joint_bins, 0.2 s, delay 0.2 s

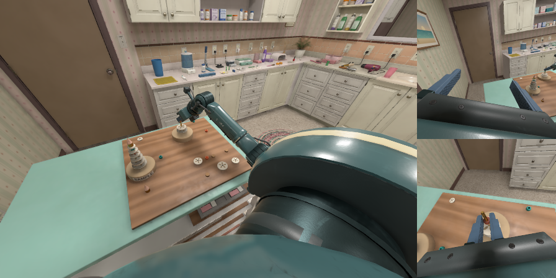R joints 34 37 -8 88 -136 69 -4, 631 -370 989, 74 13 -66, 18 -98 0, 15. L joints -3 58 69 136 -84 72 -14, 338 367 1315, 93 -35 -7, -35 -86 -38, 110. Torso joints 424. Base. Head -43 40. Camera 91 -58 1362, 56 -52 -64, -68 -73 0

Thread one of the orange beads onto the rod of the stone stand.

126 128 128 126 128 125 127 28 128 128 128 128 128 128 128 255 128 128 128 128 128 128
